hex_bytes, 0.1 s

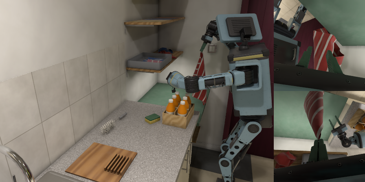R 535 340 1800, -38 92 -1, 3 0 -100, 1. L 417 643 1689, 74 59 33, -39 -2 92, 40. Base. Camera 1659, -1 36 93, 100 2 0

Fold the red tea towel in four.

8148258017BB7F0752FCF81380E8148287FF820A3C800800800
